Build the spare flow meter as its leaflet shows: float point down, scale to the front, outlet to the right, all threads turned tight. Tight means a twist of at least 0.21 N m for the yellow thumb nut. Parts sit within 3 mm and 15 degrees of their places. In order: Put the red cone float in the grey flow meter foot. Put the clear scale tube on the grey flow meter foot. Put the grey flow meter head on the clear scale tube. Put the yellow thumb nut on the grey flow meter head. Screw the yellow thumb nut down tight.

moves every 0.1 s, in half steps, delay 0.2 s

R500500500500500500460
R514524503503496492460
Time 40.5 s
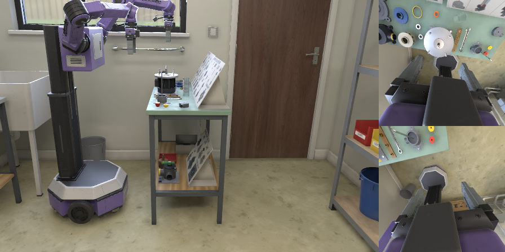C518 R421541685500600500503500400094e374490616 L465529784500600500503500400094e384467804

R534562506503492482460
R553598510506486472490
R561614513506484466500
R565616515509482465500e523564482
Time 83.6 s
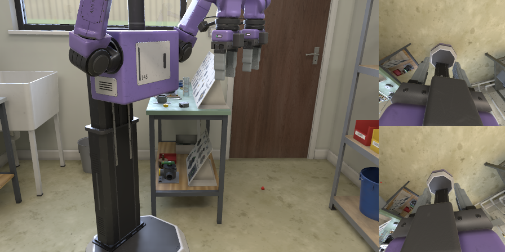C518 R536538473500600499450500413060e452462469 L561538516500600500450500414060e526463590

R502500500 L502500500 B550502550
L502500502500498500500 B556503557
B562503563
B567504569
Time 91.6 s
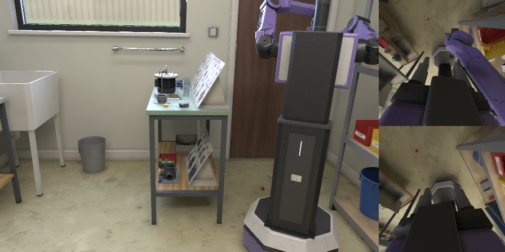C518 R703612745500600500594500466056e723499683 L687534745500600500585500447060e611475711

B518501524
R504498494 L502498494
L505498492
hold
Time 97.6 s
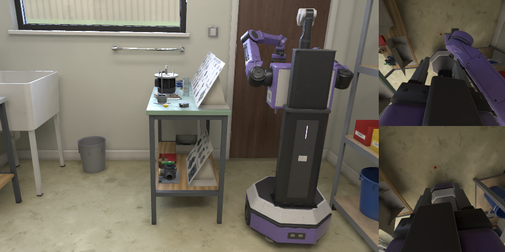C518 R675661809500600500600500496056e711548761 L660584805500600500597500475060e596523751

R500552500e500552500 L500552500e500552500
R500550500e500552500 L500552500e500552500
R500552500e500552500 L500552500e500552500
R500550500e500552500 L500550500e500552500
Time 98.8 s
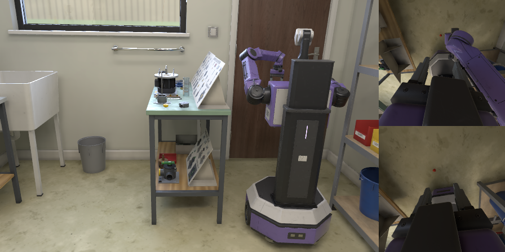C518 R675688809500600500600500496056e711574761 L660611805500600500597500475060e596550751

R500552500e500550500 L500550500e500550500
R500550498e500550500 L500550500e500550500
R500550500e500550500 L500550500e500550500
R500548500e500548500 L500550500e502550500
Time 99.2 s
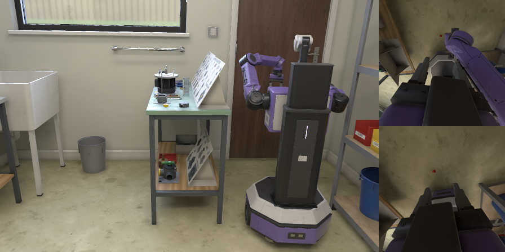C518 R675697809500600500600500496056e711583761 L660619805500600500597500475060e596559751

R500550500e500550500 L500550500e500550500
R500548500e502548500 L500548500e500550498
R500544500e502546498 L500542500e502548498
R500536500e502540496 L500536500e502546496
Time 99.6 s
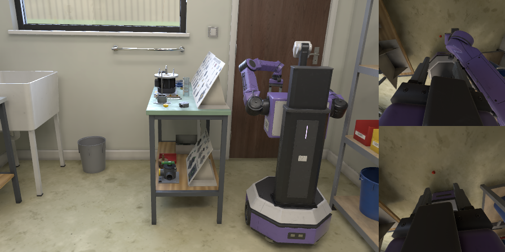C518 R675707809500600500600500496056e711592761 L660629805500600500597500475060e596567751

R500526500e502530496 L500526500e502536496
R500518500e502520498 L500520498e500524498
R500510500
R500506498 L500506500
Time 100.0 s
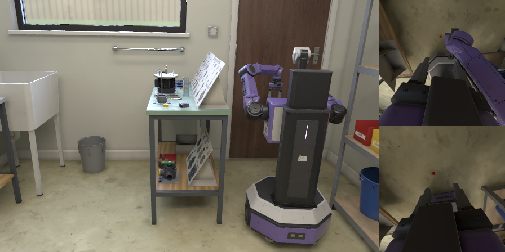C518 R675711809500600500600500496056e711598760 L660633805500600500597500475060e596574751

hold
hold
hold
hold
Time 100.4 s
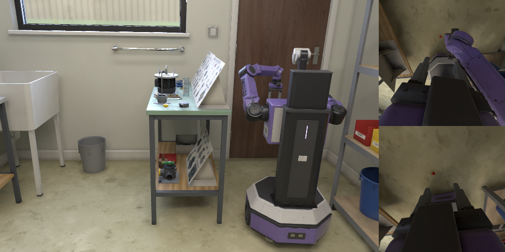C518 R675712809500600500600500496056e711598760 L660634805500600500597500475060e596575751

R500504500 L500504498
R500514500e500514500 L500514498e500514500
R500528500e500528500 L500528500e500528500
R500544500e500544500 L500544500e500544500
R500554500e500554502 L500556500e500550502
R500560500e498558502 L500560500e498554502
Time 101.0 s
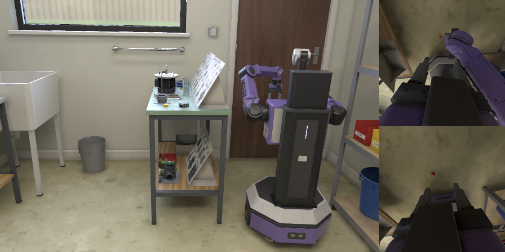C518 R675715809500600500600500496056e711602761 L660637805500600500597500475060e596578751

R500560500e498558502 L500560500e500554502
R500556500e498554500 L500554500e500554502
R500552500e500554500 L500552500e500552500
R500552500e500552500 L500552500e500552500
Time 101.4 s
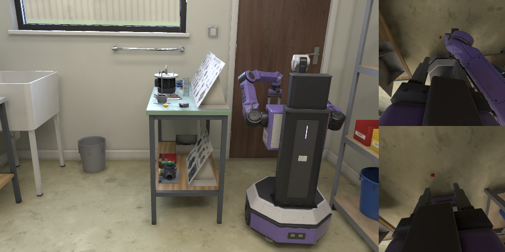C518 R675725809500600500600500496056e711612761 L660647805500600500597500475060e596588751

R500552500e500552500 L500552500e500552500
R500552500e500552500 L500552500e500552500
R500550500e500552500 L500550500e500552500
R500552500e500552500 L500552500e500552500
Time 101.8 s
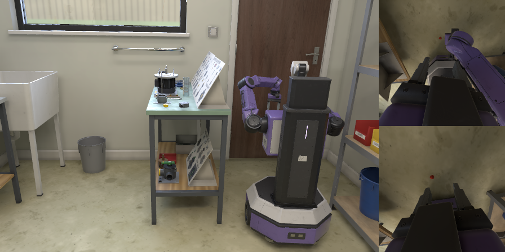C518 R675734809500600500600500496056e711622761 L660657805500600500597500475060e596597751

R500552500e500552500 L500552500e500552500
R500552500e500552500 L500552500e500552500
R500550500e500550500 L500550500e500552500
R500546500e500548498 L500546500e500550498
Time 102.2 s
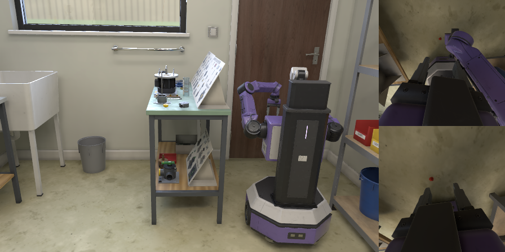C518 R675743809500600500600500496056e711631761 L660666805500600500597500475060e596606751

R500536500e502542496 L500536498e502548496
R500522500 L500522500
hold
R500502500 L500502500
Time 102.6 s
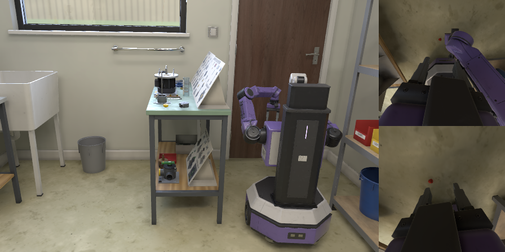C518 R675751809500600500600500496056e711638760 L660674805500600500597500475060e596614751

hold
hold
hold
hold
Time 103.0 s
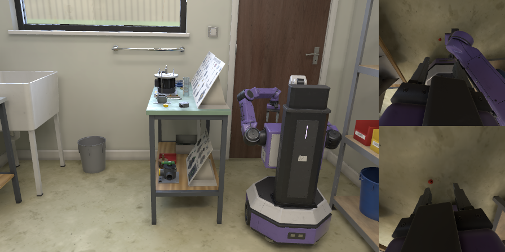C518 R675751809500600500600500496056e711638760 L660674805500600500597500475060e596615751

R493520491496514504494
R485540485494530506500
R480556478489542509500
R477556480489544509500
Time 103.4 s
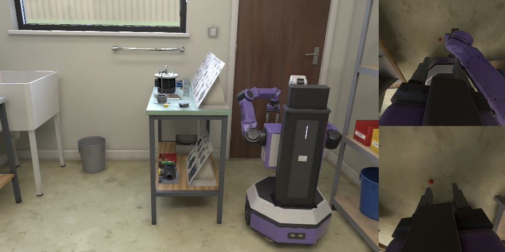C518 R674754808498600498599502489050e710640761 L660674805500600500597500475060e596615751

R477554480489544509500
R477556480491544509500
R480556478491544509500
R480556478491544509500
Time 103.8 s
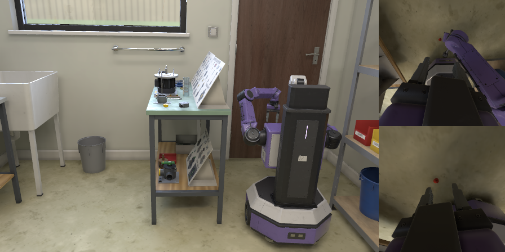C518 R670765804491599493591506460050e708647763 L660674805500600500597500475060e596615751

R477556480489544509500
R477556480489544509500
R477556480489544509500
R477554480491544509500
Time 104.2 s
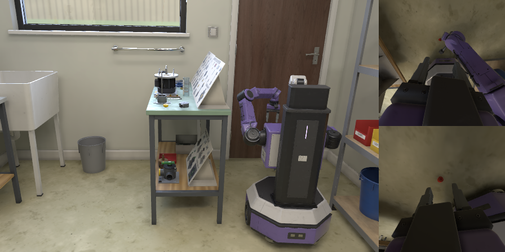C518 R666775801483598490577507436050e708655765 L660674805500600500597500475060e596615751

R477554480491544509500
R477556480491544509500
R477556480489544509500
R477556482489544509500
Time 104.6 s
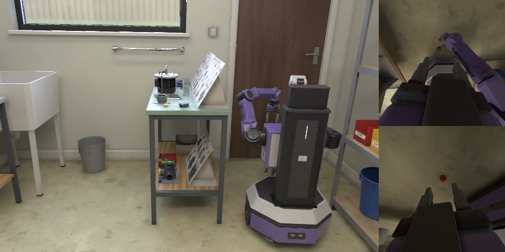C518 R662784798476596490560506420050e707663765 L660674805500600500597500475060e596615751

R477554482489544509500
R479556482491544509500
R479556480491544509500
R479552482491542509500
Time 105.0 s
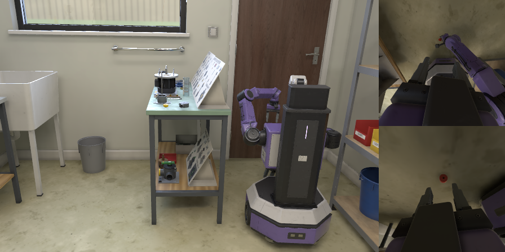C518 R658794794468594491536503407050e707672765 L660674805500600500597500475060e596615751

R485536489494528506500
R492516495498514504500
hold
hold
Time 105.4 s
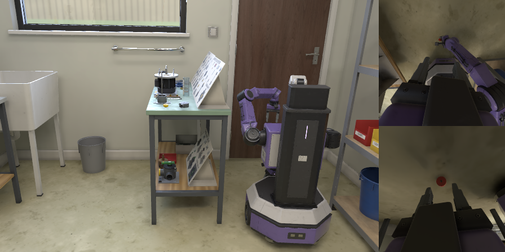C518 R655801792463593493517500401050e708679764 L660674805500600500597500475060e596615751

R500500500500500500500
R500506500
R498530500500502498500
R496554500
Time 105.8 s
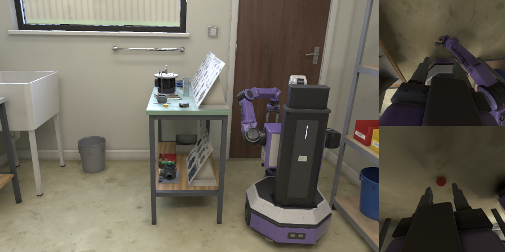C518 R655801792462592493517500401050e708679765 L660674805500600500597500475060e596615751

R494562498500502498500
R496548500
R500526500
R500510500502500498500
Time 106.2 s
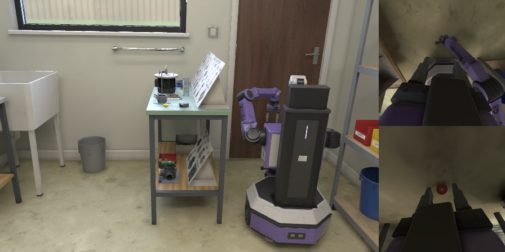C518 R655810792463593494516500401050e706688761 L660674805500600500597500475060e596615751

R500502500
hold
hold
R500500500500500500460
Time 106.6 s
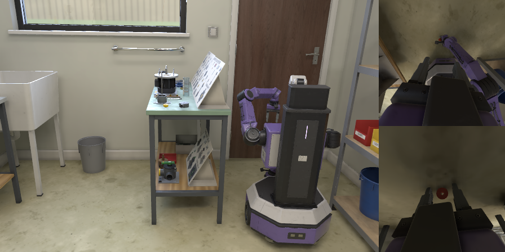C518 R655811792464593494516500401050e705690761 L660674805500600500597500475060e596615751

R500500500500500500460
R500500500500500500460
R500500500500500500490
R500496500500500500490
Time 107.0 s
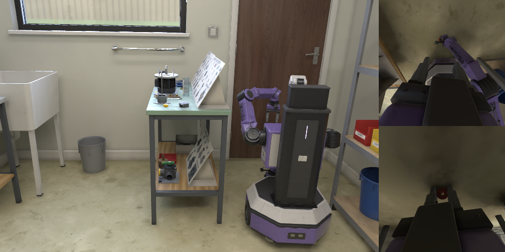C518 R655811792464593494516500401028e705690761 L660674805500600500597500475060e596615751

R502474502500500500490
R502448502
R508430507502492498500
R510430507504482496500
R517436511507472492500
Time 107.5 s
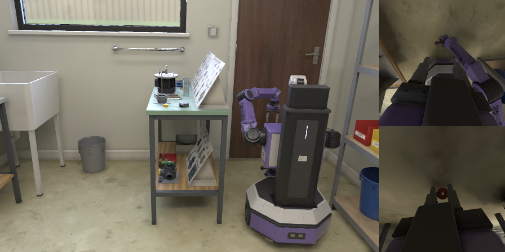C518 R655804792464593495517501401028e706682763 L660674805500600500597500475060e596615751

R519442513509464491500e505444508
R523446516509460491500e500448504
R525448518511458491500e502452504
R525446518511458489500e494448500
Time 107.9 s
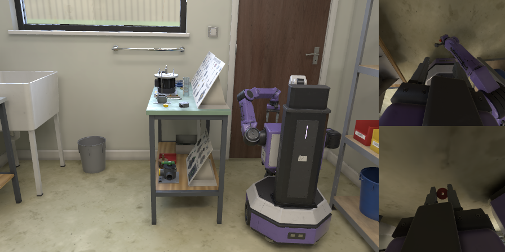C518 R658794795470595493536505407028e706671765 L660674805500600500597500475060e596615751

R525446518511458489500
R523446518511458489500
R525446518511458489500
R525446520511458489500
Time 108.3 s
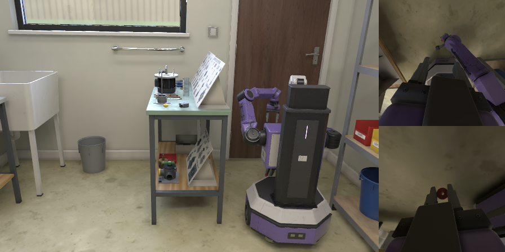C518 R663784798478597493558508419028e706662765 L660674805500600500597500475060e596615751

R525446520511458489500
R525448520511460491500
R525448520511460491500
R525446520511460489500
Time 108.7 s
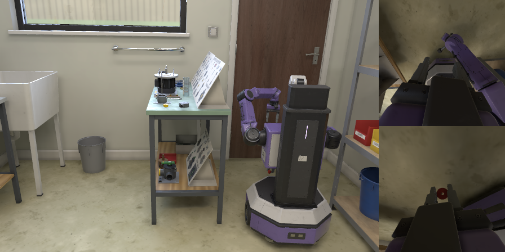C518 R667775801486599496577508437028e705653764 L660674805500600500597500475060e596615751

R525446520511458489500
R525446520511458489500
R525446520511458489500
R523446520511460489500
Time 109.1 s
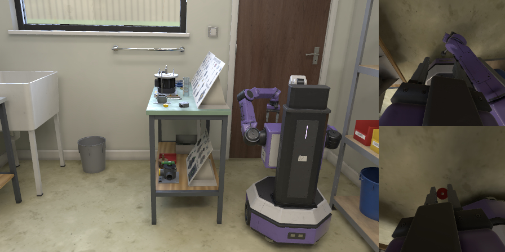C518 R672766805493600500591507459028e706645762 L660674805500600500597500475060e596615751

R523446520511458489500
R524446522511458491500
R523448520511462491500
R517464513509474493500
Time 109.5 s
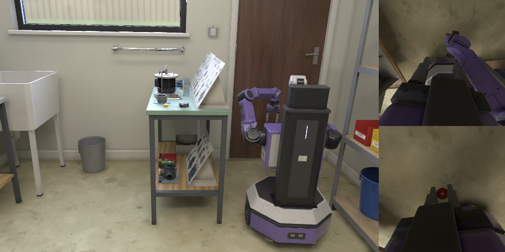C518 R676755809499600506599502487028e707638759 L660674805500600500597500475060e596615751

R508482507
R502496502500496498500
hold
hold
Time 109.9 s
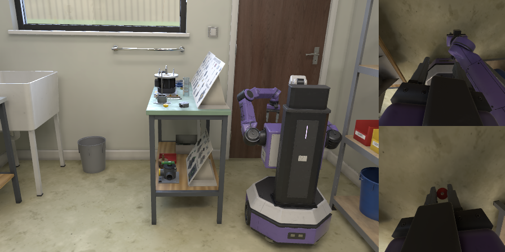C518 R678751810501600509600500496028e708634758 L660674805500600500597500475060e596615751

hold
R500496500 L500496500
R500490500e508492503 L500490500e500492500
R500482500e508484503 L500482500e500482500
R500474500e506474502 L500474500e500472500
